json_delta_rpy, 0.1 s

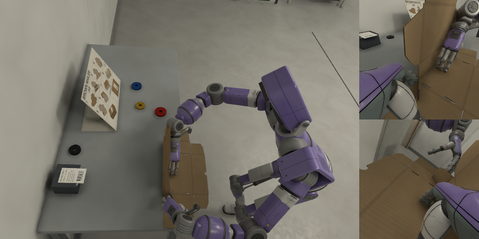R 550 -40 796, 1 1 -100, 3 100 1, 96, tips 15 -12 123, 21 106 124, 3 107 125, -13 107 121. L 542 204 844, -37 -40 -84, -79 61 6, 96, tips 15 13 123, 21 -107 124, 4 -106 125, -13 -107 122. Base. Camera 684 690 2054, -11 -63 -77, -99 4 11

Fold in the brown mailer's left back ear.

{"left": {"position": {"x": -1.5, "y": -5.2, "z": -0.1}, "rotation": {"roll": 3.5, "pitch": -5.3, "yaw": -5.8}, "index": {"index_x": 0.2, "index_y": 0.9, "index_z": 0.1}}}
